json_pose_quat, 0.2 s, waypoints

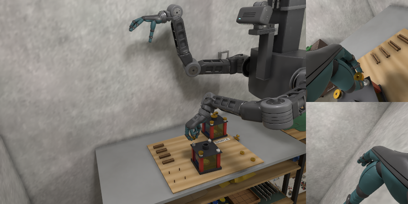R 666 -286 709, 59 -6 -81, 80 -7 59, 96, tips 15 -12 123, 21 106 124, 4 106 125, -13 107 122. L 513 -22 174, 1 1 -100, -100 1 -1, 17, tips 15 -29 124, 23 -61 125, 6 -61 125, -10 -43 56. Base. Camera 970 881 830, -25 -88 -39, -94 31 -10
{"right": {"position": [0.666, -0.286, 0.709], "rotation": [0.232, 0.699, 0.643, 0.209], "gripper": 0.096, "thumb": [0.015, -0.012, 0.123], "index": [0.021, 0.106, 0.124], "middle": [0.004, 0.106, 0.125], "ring": [-0.013, 0.107, 0.122]}, "left": {"position": [0.513, -0.022, 0.174], "rotation": [0.004, -0.705, 0.709, 0.000], "gripper": 0.017, "thumb": [0.015, -0.029, 0.124], "index": [0.023, -0.061, 0.125], "middle": [0.006, -0.061, 0.125], "ring": [-0.010, -0.043, 0.056]}, "base": [0.000, 0.000, 0.000]}

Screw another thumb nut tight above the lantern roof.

{"left": {"position": [0.513, -0.022, 0.166], "rotation": [0.005, -0.704, 0.710, 0.000], "gripper": 0.002, "thumb": [0.015, -0.044, 0.120], "index": [0.022, -0.056, 0.123], "middle": [0.006, -0.053, 0.122]}}
